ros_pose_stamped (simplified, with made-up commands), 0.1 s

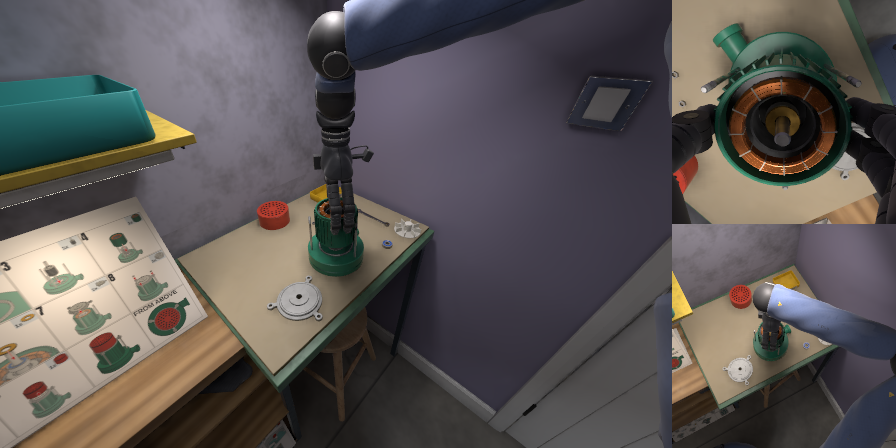R 682 -97 168, 0 -1 -100, -100 -4 0, 102, tips 0 -65 177, 15 60 178, -15 60 178. Base. Head -8 36. Camera 144 -17 534, 79 -12 -60, -15 -99 0
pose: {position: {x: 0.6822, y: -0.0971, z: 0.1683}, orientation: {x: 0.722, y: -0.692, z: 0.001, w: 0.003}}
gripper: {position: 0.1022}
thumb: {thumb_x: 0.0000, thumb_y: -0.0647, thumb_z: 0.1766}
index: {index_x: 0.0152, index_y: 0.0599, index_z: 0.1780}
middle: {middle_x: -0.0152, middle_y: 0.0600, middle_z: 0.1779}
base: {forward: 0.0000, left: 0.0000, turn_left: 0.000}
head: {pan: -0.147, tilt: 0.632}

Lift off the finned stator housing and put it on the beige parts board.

pose: {position: {x: 0.6823, y: -0.0960, z: 0.2061}, orientation: {x: 0.722, y: -0.692, z: 0.001, w: 0.003}}
gripper: {position: 0.0878}
thumb: {thumb_x: 0.0000, thumb_y: -0.0301, thumb_z: 0.1735}
index: {index_x: 0.0152, index_y: 0.0342, index_z: 0.1760}
middle: {middle_x: -0.0152, middle_y: 0.0342, middle_z: 0.1760}
base: {forward: 0.0002, left: 0.0000, turn_left: 0.000}
head: {pan: -0.145, tilt: 0.632}
